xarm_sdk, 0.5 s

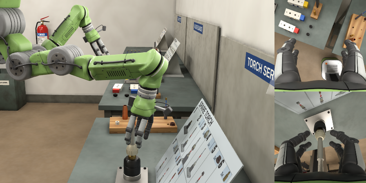R 482 -520 939, -15 10 -98, -60 -80 1, 54, tips 18 -35 146, 18 35 147, -18 35 147, -18 -35 146. L 535 273 1096, 46 0 -89, 0 -100 0, 126, tips 18 74 147, 18 -74 147, -18 -74 147, -18 74 147. Base. Camera 177 -1447 1363, 30 92 -26, 95 -31 1
right.set_servo_cartesian([482.1, -520.4, 939.5, 179.5, 10.6, -37.2])
right.set_gripper_position(361)
right.move_thumb(18.4, -34.8, 146.4)
right.move_index(18.4, 34.7, 146.8)
right.move_middle(-18.4, 35.2, 146.9)
right.move_ring(-18.4, -35.3, 146.3)
left.set_servo_cartesian([535.1, 272.8, 1095.8, -179.9, -27.4, -0.3])
left.set_gripper_position(850)
left.move_thumb(18.4, 74.0, 146.6)
left.move_index(18.4, -74.0, 146.6)
left.move_middle(-18.4, -74.1, 146.5)
left.move_ring(-18.4, 74.0, 146.6)
base.move(0.0, 0.0, 0.0)

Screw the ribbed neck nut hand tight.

right.set_servo_cartesian([484.7, -515.2, 892.1, 180.3, 19.1, -17.8])
right.set_gripper_position(363)
right.move_thumb(18.4, -35.0, 146.5)
right.move_index(18.4, 34.9, 146.9)
right.move_middle(-18.4, 34.9, 146.9)
right.move_ring(-18.4, -35.4, 146.2)
left.set_servo_cartesian([535.1, 272.8, 1095.6, -179.9, -27.4, -0.3])
left.move_index(18.4, -74.1, 146.5)
left.move_ring(-18.4, 74.1, 146.5)
base.move(-0.2, 0.1, 0.0)
